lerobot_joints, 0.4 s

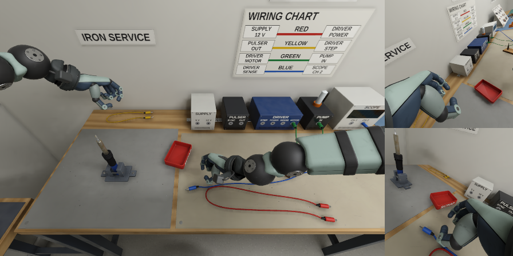R joints 129 39 46 136 22 21 -9, 407 -35 84, -12 48 -87, 97 24 0, 12, tips 14 22 90, 15 57 92, 5 37 62, -9 33 55. L joints 155 30 1 86 -22 -48 -15, 542 233 260, -18 -40 -90, -90 43 -1, 11, tips 14 -23 91, 14 -56 92, 6 -37 62, -8 -34 55. Torso joints 636. Base. Head 0 45. Camera 136 1 569, 70 0 -71, 0 -100 0
{"right_j1.pos": 128.8, "right_j2.pos": 38.7, "right_j3.pos": 46.3, "right_j4.pos": 136.3, "right_j5.pos": 22.3, "right_j6.pos": 21.3, "right_j7.pos": -9.1, "right_grip.pos": 15, "right_thumb_x.pos": 14.1, "right_thumb_y.pos": 22.2, "right_thumb_z.pos": 90.3, "right_index_x.pos": 14.6, "right_index_y.pos": 56.7, "right_index_z.pos": 91.7, "right_middle_x.pos": 5.2, "right_middle_y.pos": 36.7, "right_middle_z.pos": 62.3, "right_ring_x.pos": -8.8, "right_ring_y.pos": 33.4, "right_ring_z.pos": 54.9, "left_j1.pos": 154.6, "left_j2.pos": 30.0, "left_j3.pos": 1.3, "left_j4.pos": 86.5, "left_j5.pos": -21.6, "left_j6.pos": -47.7, "left_j7.pos": -15.3, "left_grip.pos": 14, "left_thumb_x.pos": 13.8, "left_thumb_y.pos": -22.6, "left_thumb_z.pos": 90.7, "left_index_x.pos": 14.3, "left_index_y.pos": -56.3, "left_index_z.pos": 91.6, "left_middle_x.pos": 5.7, "left_middle_y.pos": -36.5, "left_middle_z.pos": 62.5, "left_ring_x.pos": -8.4, "left_ring_y.pos": -34.0, "left_ring_z.pos": 55.5, "t1.pos": 635.8, "forward.pos": 0.0, "left.pos": 0.0, "turn_left.pos": 0.0, "pan.pos": 0.0, "tilt.pos": 45.1}

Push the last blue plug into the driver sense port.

{"right_j1.pos": 117.8, "right_j2.pos": 39.7, "right_j3.pos": 44.2, "right_j4.pos": 133.8, "right_j5.pos": 15.9, "right_j6.pos": 27.2, "right_j7.pos": -20.5, "right_grip.pos": 15, "right_thumb_x.pos": 13.6, "right_thumb_y.pos": 22.6, "right_thumb_z.pos": 90.8, "right_index_x.pos": 14.4, "right_index_y.pos": 57.2, "right_index_z.pos": 91.4, "right_middle_x.pos": 5.2, "right_middle_y.pos": 36.7, "right_middle_z.pos": 62.5, "right_ring_x.pos": -8.8, "right_ring_y.pos": 33.8, "right_ring_z.pos": 54.5, "left_j1.pos": 154.7, "left_j2.pos": 30.0, "left_j3.pos": 1.3, "left_j4.pos": 86.5, "left_j5.pos": -21.6, "left_j6.pos": -47.8, "left_j7.pos": -15.3, "left_grip.pos": 14, "left_thumb_x.pos": 13.3, "left_thumb_y.pos": -22.3, "left_thumb_z.pos": 89.9, "left_index_x.pos": 14.2, "left_index_y.pos": -56.3, "left_index_z.pos": 91.6, "left_middle_x.pos": 5.7, "left_middle_y.pos": -36.6, "left_middle_z.pos": 62.1, "left_ring_x.pos": -8.4, "left_ring_y.pos": -34.0, "left_ring_z.pos": 55.2, "t1.pos": 635.6, "forward.pos": 0.0, "left.pos": 0.0, "turn_left.pos": 0.0, "pan.pos": 0.0, "tilt.pos": 45.1}
